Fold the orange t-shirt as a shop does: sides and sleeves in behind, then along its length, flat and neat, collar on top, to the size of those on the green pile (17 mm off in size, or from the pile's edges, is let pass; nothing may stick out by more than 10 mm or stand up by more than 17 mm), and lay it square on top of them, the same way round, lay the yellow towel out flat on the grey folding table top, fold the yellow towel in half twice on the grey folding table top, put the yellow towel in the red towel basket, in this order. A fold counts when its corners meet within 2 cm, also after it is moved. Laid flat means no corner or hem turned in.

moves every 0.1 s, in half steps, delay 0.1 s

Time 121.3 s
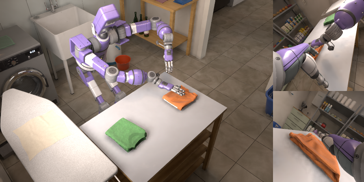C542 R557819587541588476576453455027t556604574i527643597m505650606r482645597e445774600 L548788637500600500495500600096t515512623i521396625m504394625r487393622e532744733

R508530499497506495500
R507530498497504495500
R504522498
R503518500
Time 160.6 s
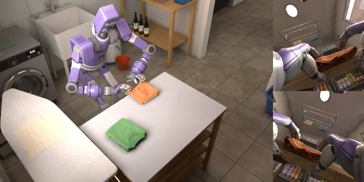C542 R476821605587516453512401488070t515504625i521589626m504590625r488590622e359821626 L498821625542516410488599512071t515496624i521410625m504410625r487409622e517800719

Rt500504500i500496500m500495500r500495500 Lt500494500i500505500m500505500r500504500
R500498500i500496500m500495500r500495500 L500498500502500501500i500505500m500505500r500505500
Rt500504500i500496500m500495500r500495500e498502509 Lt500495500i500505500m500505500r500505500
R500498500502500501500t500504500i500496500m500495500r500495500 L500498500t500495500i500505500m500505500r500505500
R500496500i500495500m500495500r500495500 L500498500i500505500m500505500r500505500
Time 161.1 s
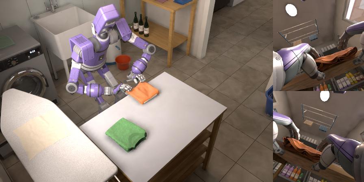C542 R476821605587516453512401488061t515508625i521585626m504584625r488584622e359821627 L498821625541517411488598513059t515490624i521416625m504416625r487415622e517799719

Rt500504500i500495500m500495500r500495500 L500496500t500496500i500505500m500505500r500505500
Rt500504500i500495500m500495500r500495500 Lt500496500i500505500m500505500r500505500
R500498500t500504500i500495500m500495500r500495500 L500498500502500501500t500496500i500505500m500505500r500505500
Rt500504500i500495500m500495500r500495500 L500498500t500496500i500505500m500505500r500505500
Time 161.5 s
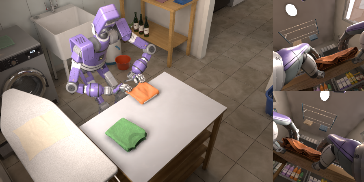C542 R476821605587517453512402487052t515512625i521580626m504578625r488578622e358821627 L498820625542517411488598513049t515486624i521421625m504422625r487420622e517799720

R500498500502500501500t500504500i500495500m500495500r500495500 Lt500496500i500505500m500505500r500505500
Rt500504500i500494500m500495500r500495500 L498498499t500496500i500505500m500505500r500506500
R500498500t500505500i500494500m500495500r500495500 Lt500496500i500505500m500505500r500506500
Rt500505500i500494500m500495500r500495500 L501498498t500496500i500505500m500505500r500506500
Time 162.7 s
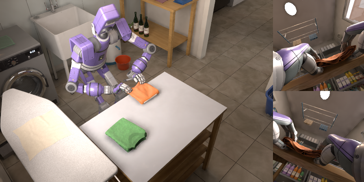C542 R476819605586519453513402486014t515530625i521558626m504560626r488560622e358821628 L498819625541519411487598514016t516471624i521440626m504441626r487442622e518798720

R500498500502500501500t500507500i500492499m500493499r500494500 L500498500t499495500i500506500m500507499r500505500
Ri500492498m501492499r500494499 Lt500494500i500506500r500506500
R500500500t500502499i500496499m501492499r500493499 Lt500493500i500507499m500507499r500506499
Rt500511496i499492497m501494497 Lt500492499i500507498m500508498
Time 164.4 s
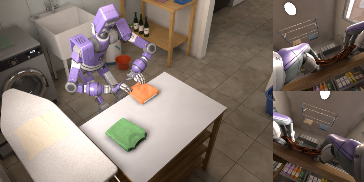C542 R476818604586519453514402485003t516536625i522554627m505555627r487547621e357821628 L498818625541519411487598515001t513465625i521450625m505446627r487452622e518798721

R504482495508500506500 L504482498506500508500e512484505
R503476497508500506500 L505476497508500506500
R503472497508500506500r501498499 L505474497508500506500
R506470492508500509500 L507470495510500510500
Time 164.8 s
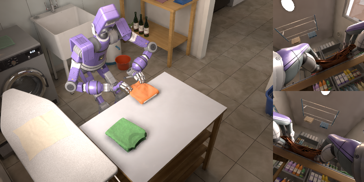C542 R476814604585525454518404481003t516536625i522554627m505554627r488545620e356821630 L498814624540525412483597519001t513465625i521450625m505447627r488456620e520795721

R508468491511500512500 L509466492511500512500
R509466489513500513500 L510466490511500512500
R508468491512500510500e523514560 L509468489511500512500
R508464491512502510500e520508511 L510466490512500510500
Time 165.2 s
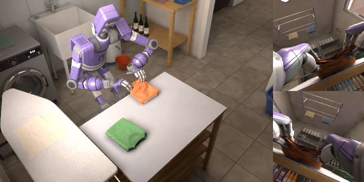C542 R478808602583536457526408472003t516536625i522554627m505554627r488545620e358823640 L500808623538536415474593527001t513465625i521450625m505447627r488456620e523791724

R509464489511502512500e510500446 L510466490514500511500
R510466488513500513500 L510466488513500513500
R510470488514498514500 L510466488513500513500
R513470487514500514500 L513468487513500513500e516468493
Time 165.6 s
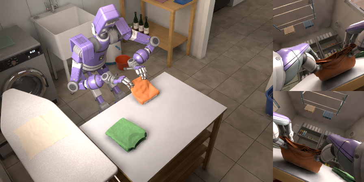C542 R480800599579547461533413464003t516536625i522553627m505554627r488545620e362823633 L502801620534547419466587536001t513465625i521450625m505447627r488456620e526785724

R517468483514500514500 L515468484514500514500
R518470481514500514500 L518468481515500513500
R518468481515500513500 L518468481515500513500
R518468481517500514500 L518468481514500514500
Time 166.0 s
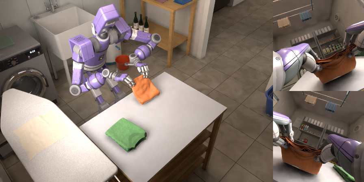C542 R483794596574559466542421455003t516535625i522553627m505554627r489545620e369821617 L506794617529559424458578545001t513465625i521450625m505447627r488456620e529778723

R518468481516500515500 L519468480514500514500
R518468481514500514500 L519468480514500514500
R519468480514500514500 L518468481514500514500
R519466480515500513500e559470453 L518468481515500513500
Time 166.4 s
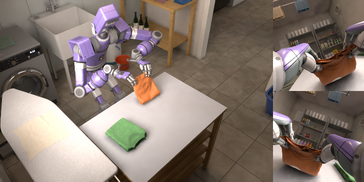C542 R487788592567570474550432446003t516535625i522553626m505554627r489545620e382817606 L509788613522570431450568553001t513465625i521451625m505447627r488456620e532771720

R519468480515500513500 L519468480515500513500
R519468480514500514500 L519470480516500515500e510454482
R521468478514500514500 L521470481516500515500
R522468476514500514500 L522470479515500513500
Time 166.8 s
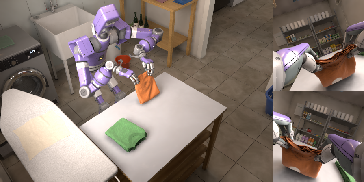C542 R491781588559579482557444439003t516535625i522553626m505554627r489544620e395811596 L513781608514579440443556561001t513465625i521451625m505448627r488456620e534762716

R522468476514500514500 L522470476514500514500
R521470478517500514500e547452468 L522470476514500514500
R519470477517500514500e539448468 L521470478514500514500
R520468475514500514500 L521468478516500515500
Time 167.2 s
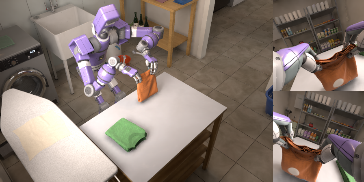C542 R495775583550586492562458434003t515535625i522553626m505554627r489544620e406802590 L518775604505586449438543566001t513465625i521451625m505448627r488456620e535755712

R522470476514500514500 L521470478517500514500
R519470480514500511500 L521472481515500513500
R515468484514500511500 L517470483513500513500
R513468485513500513500 L514468486513500513500
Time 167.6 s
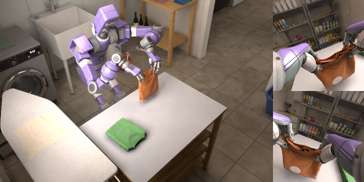C542 R499769579541591502566472430003t515535625i522553626m505553627r489544620e416791586 L522769600495591460435528570001t513465625i521451625m505448627r488457620e535748706

R515468484513500513500 L515468484514500511500
R515470484513500513500 L515470484512500510500
R515468484513500513500e524446489 L515468484514498511500
R509464489512500510500e512440482 L510466490511498512500
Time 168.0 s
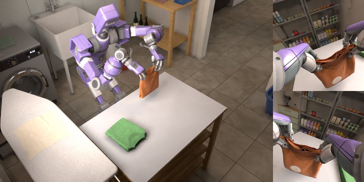C542 R502762576531594512568486428003t515535625i522552626m505553627r489544620e424781584 L525762597487594469433514572001t513465625i521451625m505448627r488457620e534743700

R502460494511500509500e505438478 L504462495510500510500
R501460498510500510500e502438481 L501460498511500509500
R501460498508502509500e503440487 L501460498511500509500
R501474498506500505500e501462493 L500474500
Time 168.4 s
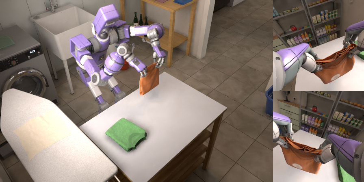C542 R503753575524595519569497427003t515535625i522552626m505553627r489544620e426767580 L525753596479595477432503573001t513465625i521451625m505448627r488457620e533738695

L500490500502500501500
R500500500
hold
hold
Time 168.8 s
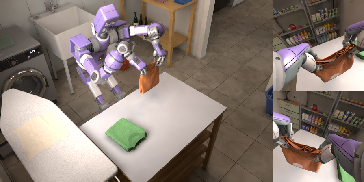C542 R503751575523595521569500427003t515535625i522552626m505553627r489544620e426763579 L525751596478595479432500573001t513465625i521451625m505448627r488457620e532735693

hold
hold
hold
hold
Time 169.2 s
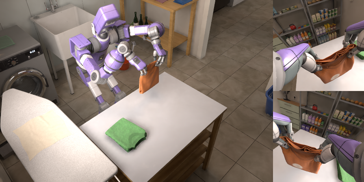C542 R503751575523595521569500427003t515535625i522552626m505553627r489544620e426763579 L525751596478595479432500573001t513465625i521451625m505448627r488457620e532735693

hold
hold
hold
hold
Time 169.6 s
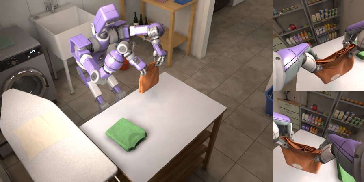C542 R503751575523595521569500427003t515535625i522552626m505553627r489544620e426763579 L525751596478595479432500573001t513465625i521451625m505448627r488457620e532735693

hold
B500497500
B500493500
B500489500
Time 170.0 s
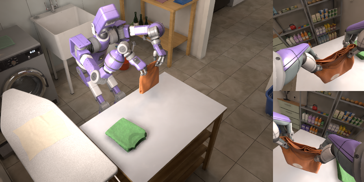C542 R503751575523595521569500427003t515535625i522552626m505553627r489544620e426763579 L525751596478595478432500573001t513465625i521451625m505448627r488457620e532735693

B500485500
B500481500
B500478500
B500475500
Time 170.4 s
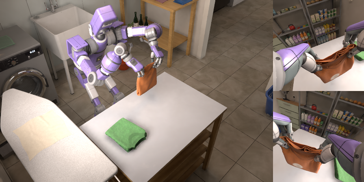C542 R498751570523595521569500427003t515535625i522552626m505553627r489544620e421763574 L520751591478595479432500573001t513465625i521451625m505448627r488457620e527735689

B500472500
B500470500
B500468499
B500466499
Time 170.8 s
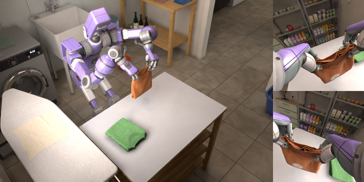C542 R488751561523595521569500427003t515535625i522552626m505553627r489544620e412763566 L510751582478595479432500573001t513465625i521451625m505448627r488457620e518735680

B500464500
B500462500
B500462500
B500461500
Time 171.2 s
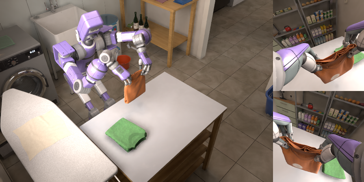C542 R476751550523595521569500427003t515535625i522552626m505553627r489544620e401763556 L498751571478595479432500573001t513465625i521451625m505448627r488457620e507735670

B500462500
B500463500
B500463500
B500464500
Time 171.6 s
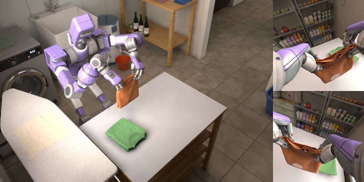C542 R464751539523595521569500427003t515535625i522552626m505553627r489544620e389763544 L486751560478595479432500573001t513465625i521451625m505448627r488457620e495735658

B500466499
B500468499
B500470500
B500473500
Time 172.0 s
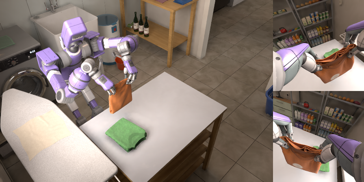C542 R453751529523595521568500427003t515535625i522552626m505553627r489544620e377763534 L475751549478595479432500573001t513465625i521451625m505448627r488457620e483735647

B500475500
B500478500
B500482500
B500486500
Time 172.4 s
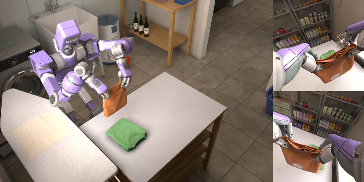C542 R445751521523595521568500427003t515535625i522552626m505553627r489544620e369763526 L467751542478595479432500573001t513465625i521451625m505448627r488457620e475735640

B500489500
B500493500
hold
hold
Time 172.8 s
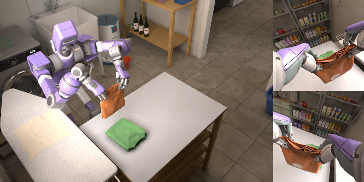C542 R442751519523595521568500427003t515535625i522552626m505553627r489544620e366763523 L464751539478595479432500573001t513465625i521451625m505448627r488457620e472735637

hold
hold
hold
hold
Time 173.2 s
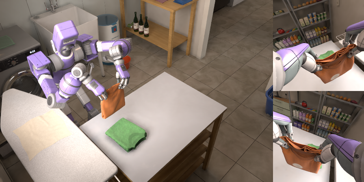C542 R443751519523595521568500427003t515535625i522552626m505553627r489544620e366763523 L465751539478595479432500573001t513465625i521451625m505448627r488457620e472735637

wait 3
R499500502 L499500502
R497500503 L497500503 B501500500
R496500505 L496500505 B503500500
R495500503 L496500505 B504500500
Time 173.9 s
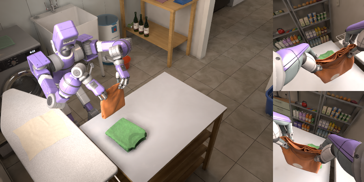C542 R442751519523595521568500427003t515535625i522552626m505553627r489544620e366763523 L465751540478595479432501573001t513465625i521451625m505448627r488457620e472735637

R493502505 L495500506 B505500500
R492500509 L491500508 B506500500
R491498511 L490500510 B507500500
R490500510 L491500511 B508500500
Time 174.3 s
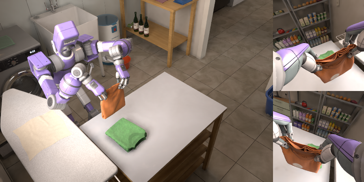C542 R442751519523595521568499427003t515535625i522552626m505553627r489544620e367764521 L465751540478595479432501573001t513465625i521451625m505448627r488457620e474735636

R488500511 L489500514 B509500500
R487500515 L487500515 B510500500
R486500517 L485500516 B510500500
R483500517 L483500517 B511500501
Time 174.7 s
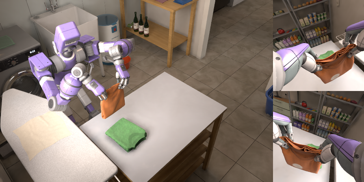C542 R443751519523595521568499427003t515535625i522552626m505553627r489544620e368765518 L465751540478595478432501573001t513465625i521451625m505448627r488457620e477736636

R482500519 L483500517 B513500501
R483500517 L485500519 B513499500
R482500519 L482500519 B514499500
R479498522e489498494 L478500521 B514500500
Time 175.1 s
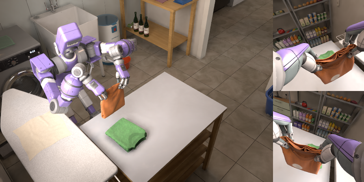C542 R443752519523595521568499427003t515535626i522552626m505553627r489544620e371766514 L465751540478595478432501573001t513465625i521451625m505448627r488457620e481736634

R479498522e482492488 L479500522 B515500500
R479500522e482486488 L481500523 B515500500
R479500522e479490488 L479500522 B516500500
R478500524e479488488 L478498524 B516500500
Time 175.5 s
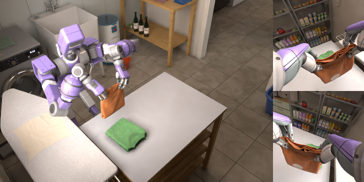C542 R442751519523595521568499427003t515535626i522552626m505553627r489544620e372765507 L465751540478595478432501573001t513465625i521451625m505448627r488457620e485736633

R477500525e480488489 L477500525 B517500501
R478500524e480488489 L477500525 B517500501
R478498524e480486489 L477498525 B517499500
R477500525e486488491 L478500524 B517499500
